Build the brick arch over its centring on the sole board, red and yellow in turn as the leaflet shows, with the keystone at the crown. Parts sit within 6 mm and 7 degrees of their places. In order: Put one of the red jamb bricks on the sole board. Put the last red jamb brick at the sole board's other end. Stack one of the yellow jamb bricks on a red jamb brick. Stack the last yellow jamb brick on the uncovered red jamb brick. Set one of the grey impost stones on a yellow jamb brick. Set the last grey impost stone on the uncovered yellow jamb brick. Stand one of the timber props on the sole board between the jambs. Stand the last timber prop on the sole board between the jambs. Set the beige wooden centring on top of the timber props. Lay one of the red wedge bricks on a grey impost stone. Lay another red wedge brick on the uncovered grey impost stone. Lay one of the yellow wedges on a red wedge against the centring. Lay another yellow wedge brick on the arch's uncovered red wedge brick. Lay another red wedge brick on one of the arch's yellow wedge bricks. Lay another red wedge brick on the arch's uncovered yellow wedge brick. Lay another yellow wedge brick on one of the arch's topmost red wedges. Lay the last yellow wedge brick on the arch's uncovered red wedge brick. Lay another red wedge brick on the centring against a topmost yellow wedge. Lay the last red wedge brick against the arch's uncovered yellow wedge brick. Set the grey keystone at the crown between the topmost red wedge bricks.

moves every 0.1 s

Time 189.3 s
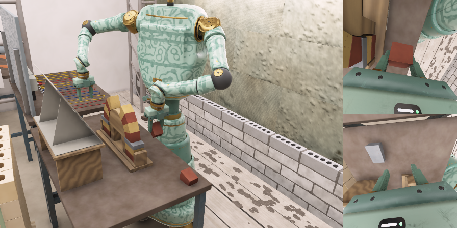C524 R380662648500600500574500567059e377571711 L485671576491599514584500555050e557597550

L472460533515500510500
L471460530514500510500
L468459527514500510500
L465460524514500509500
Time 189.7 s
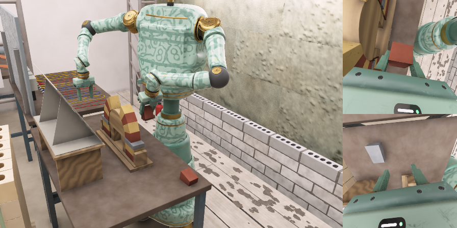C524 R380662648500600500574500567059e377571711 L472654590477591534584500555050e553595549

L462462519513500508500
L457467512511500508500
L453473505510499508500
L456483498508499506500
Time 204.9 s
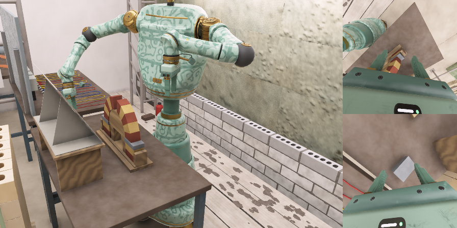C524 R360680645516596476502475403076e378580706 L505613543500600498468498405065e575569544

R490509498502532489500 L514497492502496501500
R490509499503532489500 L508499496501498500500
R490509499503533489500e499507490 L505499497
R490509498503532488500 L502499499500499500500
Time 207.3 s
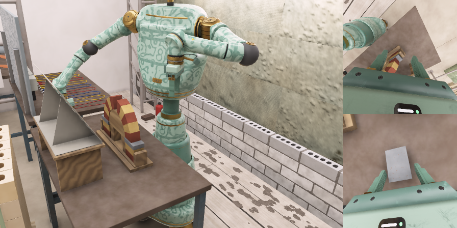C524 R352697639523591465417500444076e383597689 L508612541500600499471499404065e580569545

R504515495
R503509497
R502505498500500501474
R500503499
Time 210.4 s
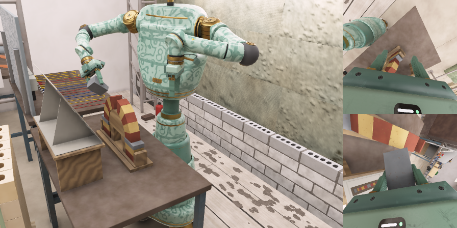C524 R413625596540568438579441486058e375577699 L508612541500600499471499404065e580569545

R534479479480477517500
R536483479480478518500
R537488480479479518500
R536494482479480517500
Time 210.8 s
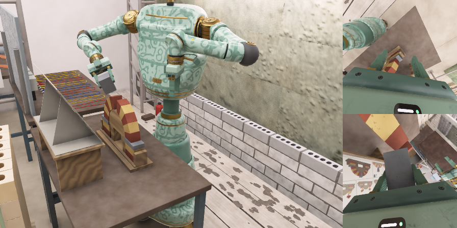C524 R428618586543561433590468529058e376584689 L508612541500600499471499404065e580569545

R534500486481483516500e506517479
R528505492485487513500
R520508497490491509500
R512508501494494505500
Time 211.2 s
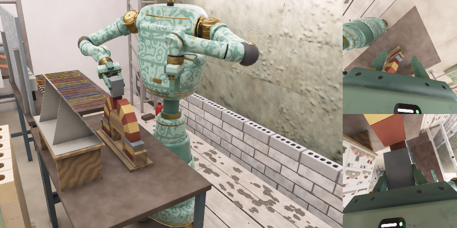C524 R440620581546555430585495552058e378591682 L508612541500600499471499404065e580569545

R506507502497497503500
R502505503498499501500
R501502502
hold
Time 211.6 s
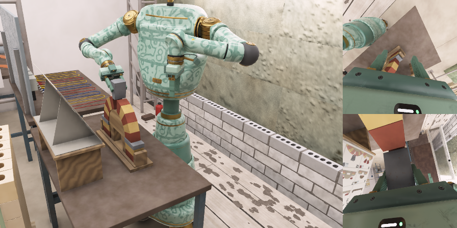C524 R442623582546554429584500555058e379593682 L508612541500600499471499404065e580569545

R501499501500500500500
hold
R500499501
hold
R500501501
R500503501
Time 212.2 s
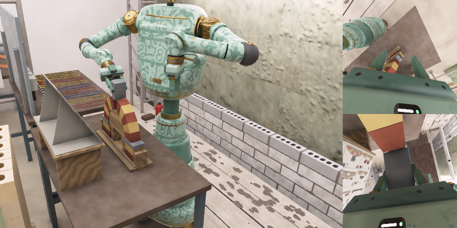C524 R442624582546554429584500555058e379593683 L508612541500600499471499404065e580569545

R501504501499499500500
R501504501
R501504501
R500504501
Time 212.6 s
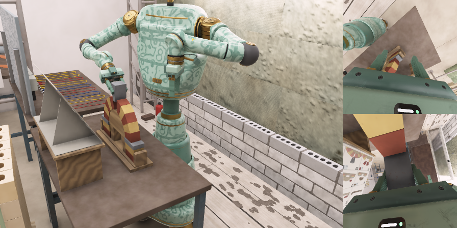C524 R442626582547553430583500555058e380594683 L508612541500600499471499404065e580569545

R500504500
R500504500
R500504501499500501500
R500503501
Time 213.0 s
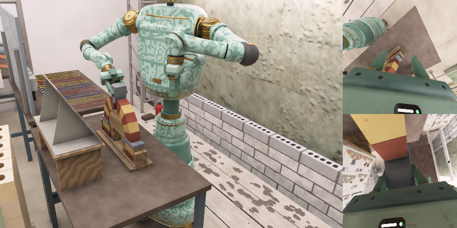C524 R442628582546554429583501555058e380595683 L508612541500600499471499404065e580569545

R501503501
R501504501
R500504501
R500504500
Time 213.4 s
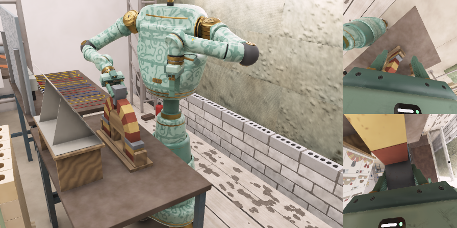C524 R442631582546554429583501555058e381596683 L508612541500600499471499404065e580569545

R500504500
R500504501
R500504501
R500504501
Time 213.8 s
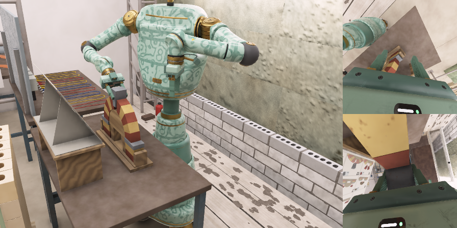C524 R442633582546554429583501555058e382597683 L508612541500600499471499404065e580569545

R501504501
R501504501
R500504501
R500504501
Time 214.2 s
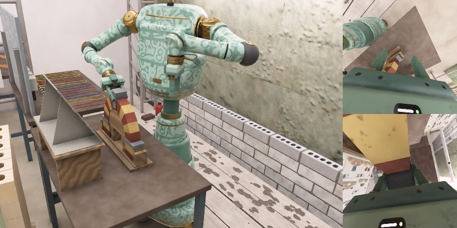C524 R442635582546554429583501555058e382597684 L508612541500600499471499404065e580569545

R500504500
R500504500
R500504501
R500503501
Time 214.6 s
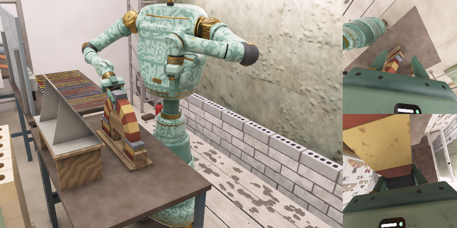C524 R442638582546554429583501555058e383598684 L508612541500600499471499404065e580569545

R500503501
R500502501
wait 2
R500499501
hold
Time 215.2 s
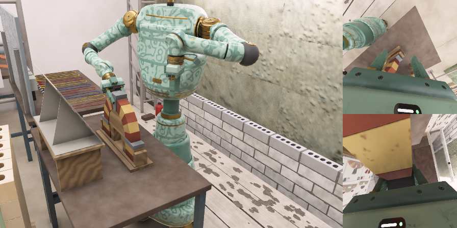C524 R442638582546553429583501555058e383599684 L508612541500600499471499404065e580569545

hold
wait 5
R500500501500500500515
hold
hold
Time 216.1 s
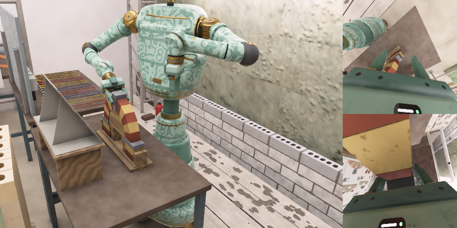C524 R442638582546553429583501555073e383599684 L508612541500600499471499404065e580569545

R500499500
hold
hold
R500499502
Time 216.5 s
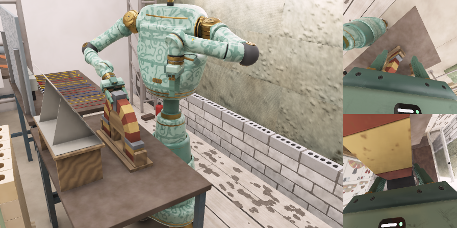C524 R442638582546553429583501555073e383599684 L508612541500600499471499404065e580569545

R495495508
R489489516
R484482524
R483476528
